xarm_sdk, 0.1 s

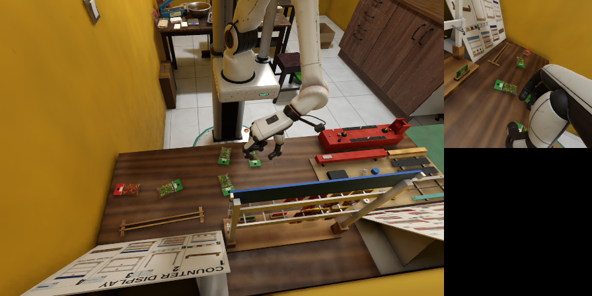R 523 11 105, 20 -8 -98, -3 -100 8, 34, tips 22 28 162, 22 105 164, 8 62 105, -14 57 94, -30 56 84. Base. Camera 940 -200 743, -60 9 -79, 13 99 1
arm.set_servo_cartesian([523.2, 11.3, 104.6, 175.4, -11.8, -0.7])
arm.set_gripper_position(214)
arm.move_thumb(21.9, 27.6, 161.8)
arm.move_index(21.7, 104.9, 163.7)
arm.move_middle(8.3, 61.7, 105.3)
arm.move_ring(-14.1, 56.9, 93.9)
arm.move_little(-30.4, 55.6, 84.3)
base.move(0.0, 0.0, 0.0)

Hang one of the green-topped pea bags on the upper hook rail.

arm.set_servo_cartesian([472.3, 12.6, 76.4, 178.0, -1.7, -0.5])
arm.set_gripper_position(213)
arm.move_thumb(22.0, 27.5, 161.8)
arm.move_index(21.7, 104.9, 163.8)
arm.move_middle(8.3, 61.4, 104.6)
arm.move_ring(-14.2, 57.0, 93.9)
arm.move_little(-30.0, 55.6, 84.0)
base.move(0.0, -0.1, 0.0)
